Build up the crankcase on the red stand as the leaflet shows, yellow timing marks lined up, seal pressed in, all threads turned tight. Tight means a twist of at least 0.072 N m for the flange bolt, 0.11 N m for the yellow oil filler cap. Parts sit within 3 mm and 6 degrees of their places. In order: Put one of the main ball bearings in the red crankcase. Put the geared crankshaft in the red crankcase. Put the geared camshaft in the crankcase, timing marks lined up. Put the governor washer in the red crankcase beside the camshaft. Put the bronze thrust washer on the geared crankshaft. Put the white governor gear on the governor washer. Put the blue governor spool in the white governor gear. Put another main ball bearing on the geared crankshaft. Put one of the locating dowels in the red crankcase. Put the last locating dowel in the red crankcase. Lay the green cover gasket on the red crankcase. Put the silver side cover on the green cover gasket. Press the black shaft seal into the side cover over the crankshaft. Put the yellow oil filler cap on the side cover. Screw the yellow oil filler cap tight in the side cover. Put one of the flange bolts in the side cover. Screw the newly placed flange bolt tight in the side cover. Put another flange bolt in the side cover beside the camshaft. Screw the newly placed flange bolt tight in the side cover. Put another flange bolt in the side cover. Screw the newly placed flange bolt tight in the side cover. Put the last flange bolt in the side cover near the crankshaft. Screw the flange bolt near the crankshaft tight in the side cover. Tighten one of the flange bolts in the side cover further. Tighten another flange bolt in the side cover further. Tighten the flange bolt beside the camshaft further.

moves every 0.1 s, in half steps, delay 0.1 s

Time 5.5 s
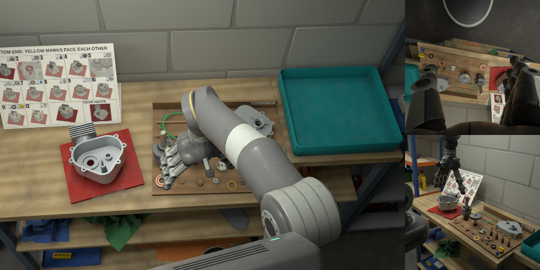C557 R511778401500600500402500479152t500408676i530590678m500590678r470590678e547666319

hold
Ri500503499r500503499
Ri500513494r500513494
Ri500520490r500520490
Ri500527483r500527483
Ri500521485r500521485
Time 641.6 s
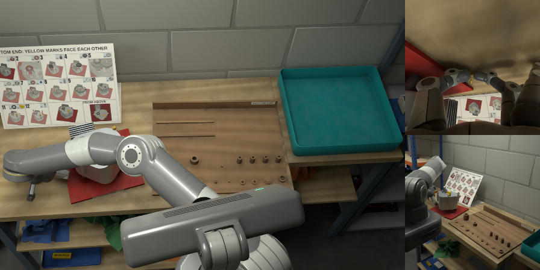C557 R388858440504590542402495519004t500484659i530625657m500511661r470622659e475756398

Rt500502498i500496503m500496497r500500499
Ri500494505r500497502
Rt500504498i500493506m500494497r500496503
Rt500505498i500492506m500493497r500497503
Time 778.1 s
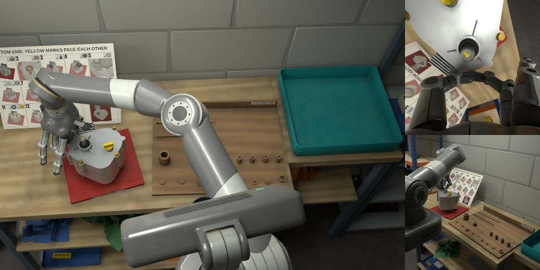C557 R410820447500600500454500411000t500493654i530607671m500506657r470595676e502737414

R500522500500530500500
R500520500501542498500
R499520502499546498500
R499520502498548499500
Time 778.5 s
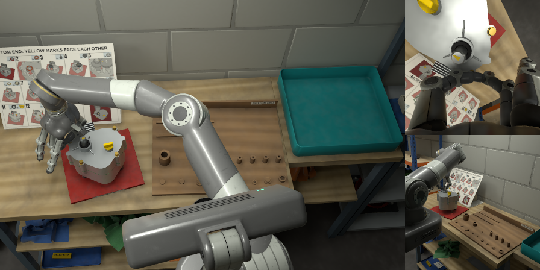C557 R410820447499600500431500428000t500493653i530608671m500506656r470595676e502736414

R501520502500548500500e500512506
R501522502499548498500e503514503
R501522502499548498500e498512501
R499522502499540498500
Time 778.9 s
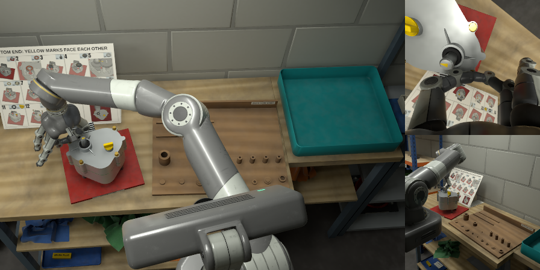C557 R410820446499600500410500457000t500492653i530608671m500507657r470595676e502737414

R499522502500520500500
R501522504500506500500
hold
hold
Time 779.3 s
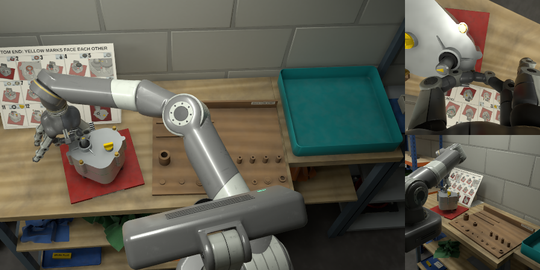C557 R410820446499600501406499466000t500491654i530608671m500507657r470595676e503736414

R501512504499498498500t500511495i500501499m500479488r500501499
R501502504499496498500t500504499i500505496m500489495r500512494
R501498504499494498500t500495502i500515489m500502500r500523486
R499498502501492498500t500490503m500509502r500521487
Rr500516489
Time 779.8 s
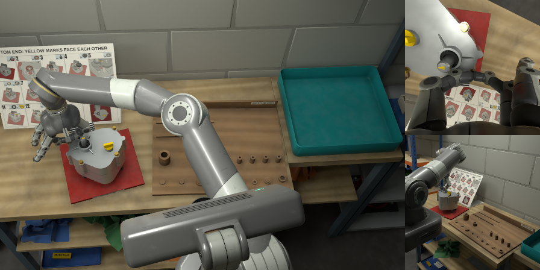C557 R410819447500600500407500463000t500489655i530613667m500509659r470611667e502736414

R500500500500498500500t500494502i500505496r500510492
R502500501i500505496m500503501r500506495
Ri500505496
R500500500500494500500i500504496r500504497
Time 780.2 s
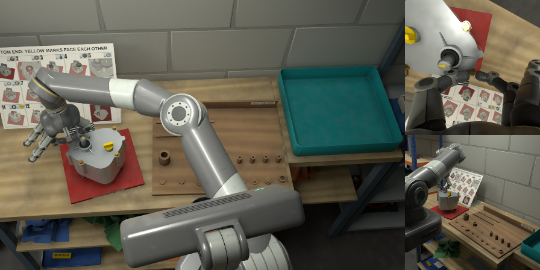C557 R410819447500600500408500461011t500482657i530621660m500516660r470622659e502736414

R500500500500460500500r500502498
R501502498500422500500e501504502
R501504498500406500500
R502504501500412500500
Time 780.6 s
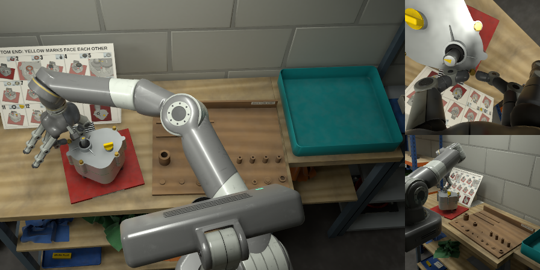C557 R410819447500600500431500428012t500481658i530624657m500516660r470625657e502736414

R500500500500446500500
R500500500500482500500
hold
hold
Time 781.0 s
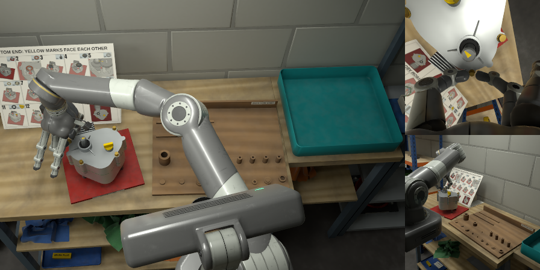C557 R410820447500600500459500409012t500481658i530624657m500516660r470625657e502736414

Rt500504500m500496500
Rt500505500m500495500
Rt500505500m500495500
Rt500504500m500495500
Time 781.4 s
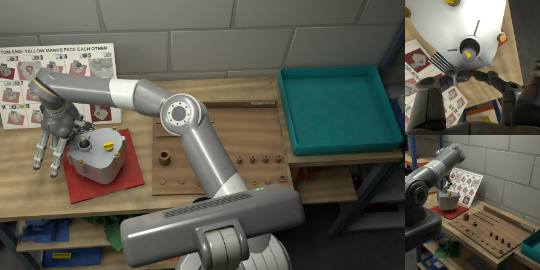C557 R410820447500600500458500409004t500485658i530624657m500512660r470625657e502736414

Rt500499500m500495500
Rt500504497i500497502m500491495r500497503
Rt500511493i500493506m500482488r500493506
Rt500517490i500492506m500475482r500493506
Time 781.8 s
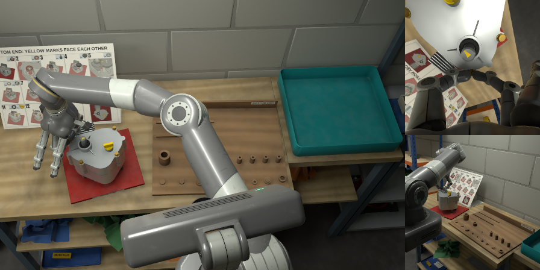C557 R410819447500600500458500409001t500485658i530621659m500509659r470622659e502736414

Ri500492506r500492506
Rt500513493i500492506m500481488r500492506
Ri500492505r500492506
R501502498i500492505r500492505
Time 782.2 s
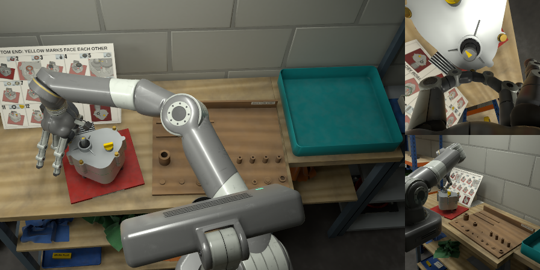C557 R410820447500600500458500409000t500491655i530611667m500504657r470612667e502736414

Rt500512494i500492505r500492505
Ri500493504r500493504
Ri500493504r500492504
Ri500493504
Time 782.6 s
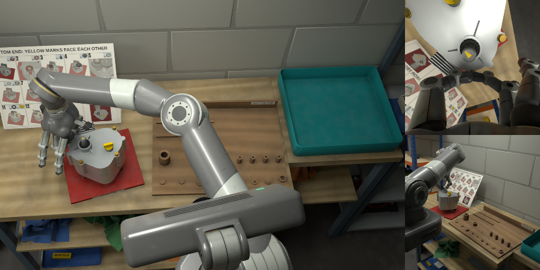C557 R410820447500600500458500409000t500491654i530602672m500505656r470603673e502736414

Ri500494503r500494503
Ri500495503r500494503
R500506500500502500500
R500516500500506500500i500498501
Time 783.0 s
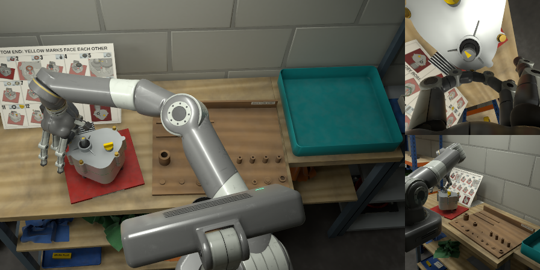C557 R410820447500600500458500409000t500491654i530596676m500505656r470595676e502736414

R500522500500514500500r500499500
R500520500500530500500e500514506
R500516500501544498500e501514504
R501516502499550498500t500510497
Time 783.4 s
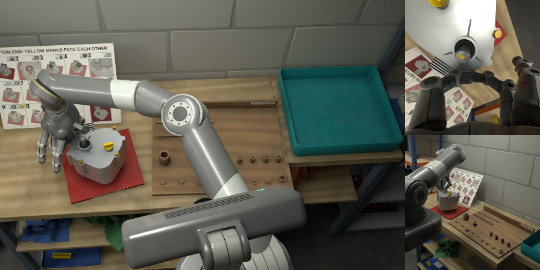C557 R410821446500600500440500420000t500492651i530595676m500506655r470594676e502737414

R501516502498550499500
R501516502500550500500
R501516504500550500500
R501516504499550498500
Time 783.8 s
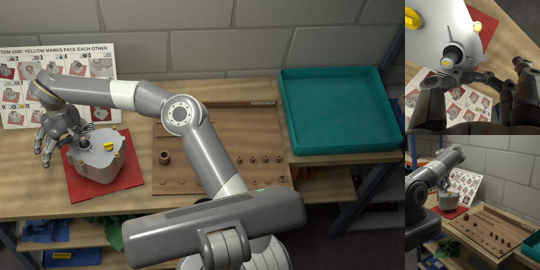C557 R410820446499600500414499449000t500492652i530595676m500506656r470594676e502737414

R503518505499542498500m500479488
R503518505500522500500
hold
hold
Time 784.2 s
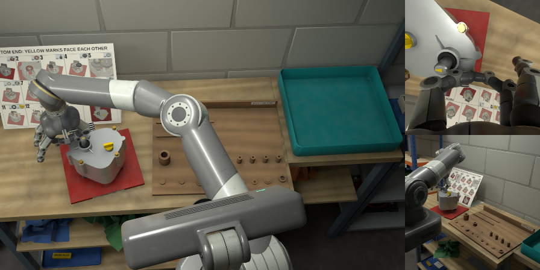C557 R410820446499600501406499466000t500492653i530595676m500507657r470594676e502736414

hold
R503510505499498498500t500510496i500502499m500479488r500502499
R503500505499496498500t500503500i500512494m500489494r500512494e499506502
R501498502498494499500t500495503i500523486m500502500r500520489
R501496502500494500500t500490504i500521486m500509502r500522486
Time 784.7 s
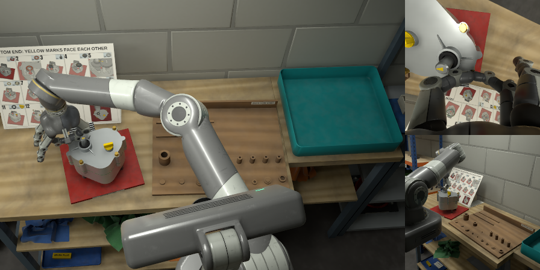C557 R410820447500600500407500464000t500490654i530602673m500507658r470602673e502736414

R501496502500496500500i500516489m500509502r500518487
Ri500509493r500512491
R500500500i500506495
hold
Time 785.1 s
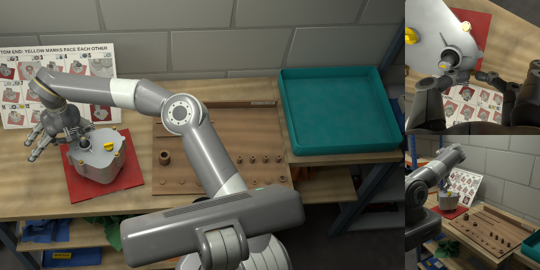C557 R410819447500600500408500462011t500482658i530622659m500516660r470624658e502736414

R500500500500492500500i500505496
R500502500500458500500
R500502500500422500500i500503497
R500502500500408500500e500504500
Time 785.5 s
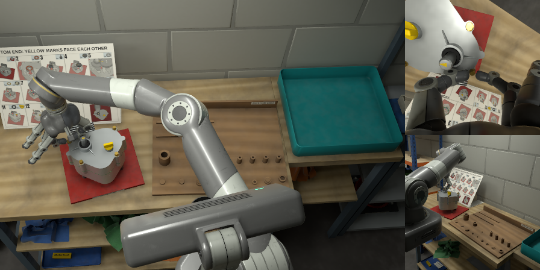C557 R410819447500600500419500442012t500481658i530625657m500517660r470625657e502736414

R500502500500408500500
R502504501502438501500
R500500500502476501500
hold
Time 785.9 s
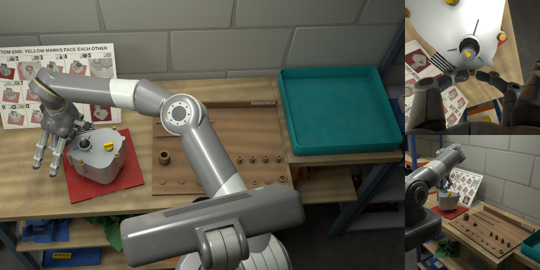C557 R410820447499600500462500408012t500481658i530625656m500517660r470625657e502736414

hold
Rt500503500m500497500
Rt500505500m500495500
Rt500505500m500495500
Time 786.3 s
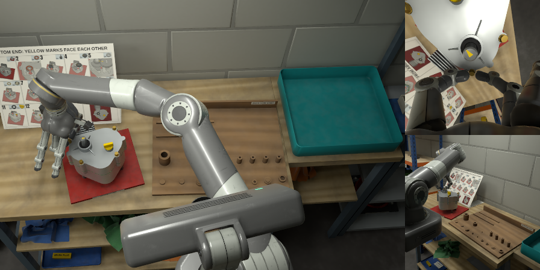C557 R410820447500600500462500408008t500483658i530625656m500514660r470625657e502736414

R500502500t500504500m500495500
Rt500499500m500495500
Rt500501499i500499501m500496498
Rt500509494i500494505m500485490r500496503
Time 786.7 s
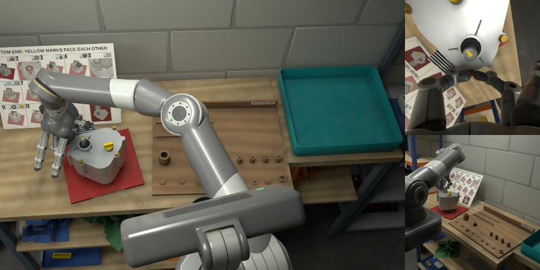C557 R410820447500600500462500408004t500484658i530625657m500511661r470625657e502736414

Rt500516489i500493506m500476482r500493506
Rt500519487i500492506m500471478r500493506
Ri500492506r500492506
Rt500520487i500492506m500470477r500492506
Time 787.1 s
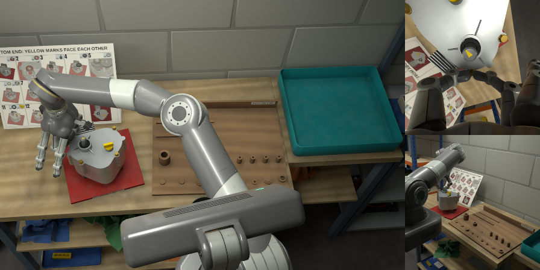C557 R410820447500600500461500408003t500485658i530616664m500511661r470617664e502736414

Ri500492505r500492506
Ri500492505r500492505
Ri500492505r500492505
Rt500520487i500492505m500469477r500493504
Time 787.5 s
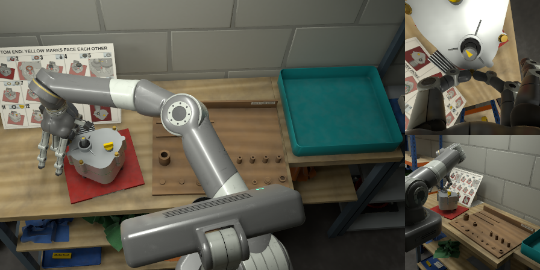C557 R410819447500600500461500408000t500489656i530606670m500504656r470606671e502736414

R501506498t500516490i500492505m500477484r500493504
Rt500515492i500493504
Rr500496502
R500504500500502500500r500497501
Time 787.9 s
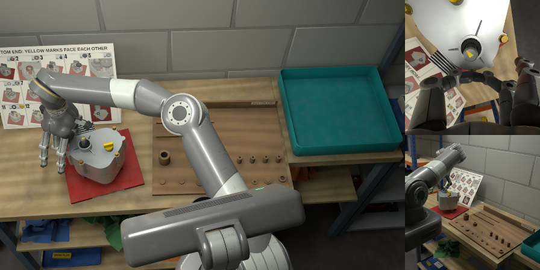C557 R410820447500600500462500408000t500492654i530597676m500504656r470600674e502736414

R500514500500506500500
R500520500500512500500r500497501
R501518502498524499500r500497501
R501518502499536498500t500512495e501514502
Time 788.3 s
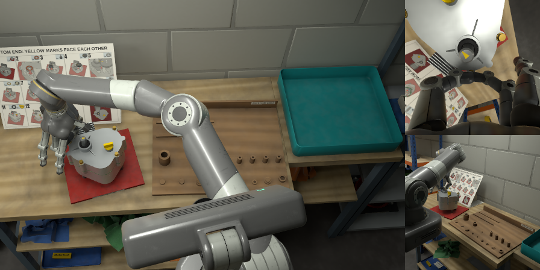C557 R410821446499600500452500412000t500493652i530597676m500505656r470596676e502736414

R501516502501542498500
R501516502500542500500m500476485
R501516502498542499500
R503516503498542499500
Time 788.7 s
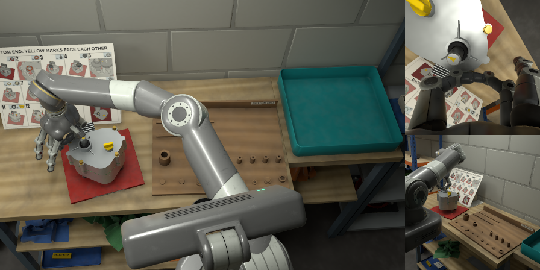C557 R410821446499600500427500432000t500493652i530597676m500506655r470595676e502737414

R503516505498542499500
R503516505499542498500e501514502
R503516503501542498500
R503516503500536500500
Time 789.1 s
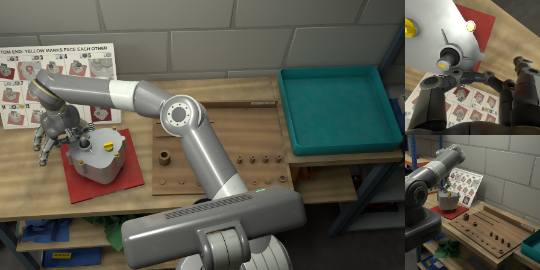C557 R409821446500600500409500458000t500493652i530597676m500506655r470595676e502737414

R503516503498520499500
hold
Rm500475484
hold
R501516504i500500499m500475485r500501500
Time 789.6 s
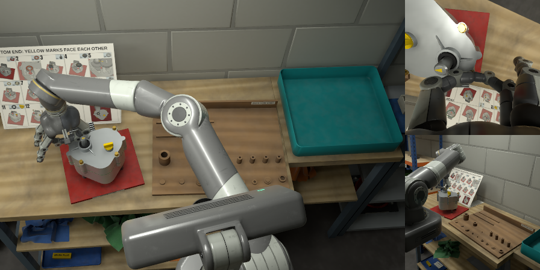C557 R410820446500600500406500466000t500492652i530597676m500507656r470595676e502737414

R501506502500498500500t500505499i500509495m500485492r500510495
R501498502500496500500t500495503i500521487m500500501r500520489
R501496502500492500500t500490504i500521486m500509502r500524485
R499496502500492500500i500516489m500509502r500517488
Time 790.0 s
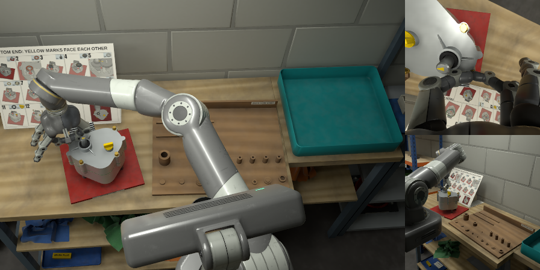C557 R410820447499600500407500463000t500488655i530614665m500509658r470614666e503736414

Ri500511492r500510491
Rt500496502i500506495m500505502r500505495
Rt500498501m500502501
Ri500502498r500503497
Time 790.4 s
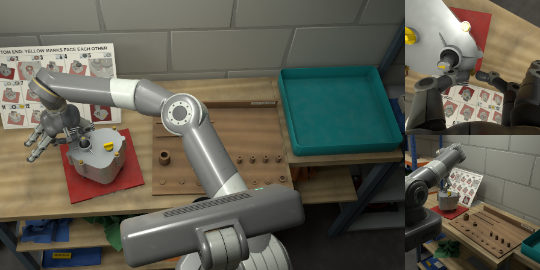C557 R410819447499600500408500461012t500481658i530622659m500517660r470620661e502736414

R500500500500488500500
R500502500500450500500r500503497
R500502500500418500500r500503497e498504501
R502502501501406498500r500503497
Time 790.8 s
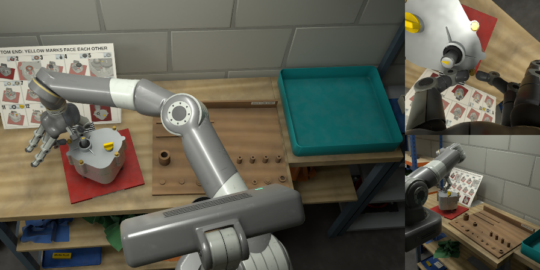C557 R410820447500600500427499432013t500481658i530622659m500517660r470617663e502736414

R502504501500408500500
R501502498500438500500r500505496
hold
R500500500500498500500
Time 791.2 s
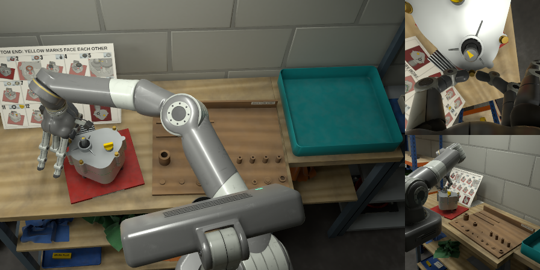C557 R410820447500600500465500406013t500481658i530622659m500517660r470619662e502736414

R500500500500500500500r500505496
Rr500504496
Rt500503500m500497500
Rt500505500m500495500
Rm500495500
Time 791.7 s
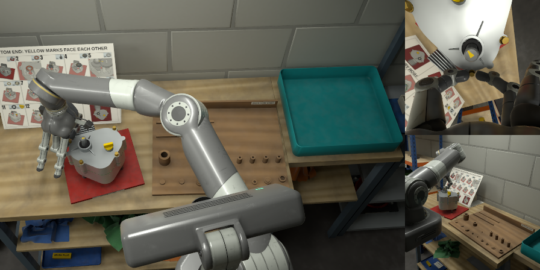C557 R410820447500600500465500406008t500483658i530622659m500515660r470620661e502736414

R500502500t500504500m500495500
Rt500500499i500502498m500497498
Rt500502498i500501499m500495497r500503497
Rt500503498i500499500m500494497r500502498
R500500500r500501499
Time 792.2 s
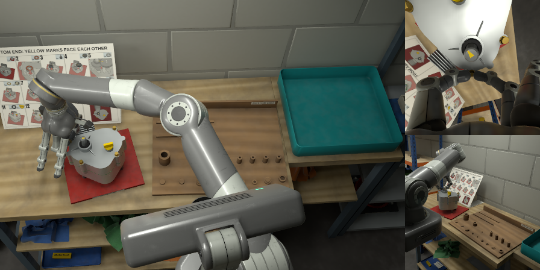C557 R410820447500600500465500406004t500484658i530620661m500512660r470619662e502736414

Ri500501499
hold
Ri500504497
hold
hold
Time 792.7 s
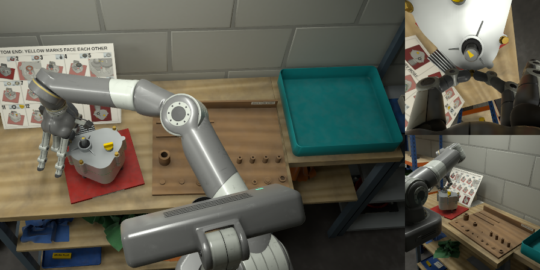C557 R410820447500600500465500406004t500484658i530620662m500512660r470618663e502736414

R500512500500504500500e503514505
R500522500500510500500
R500522500500522500500
R500520500500536500500
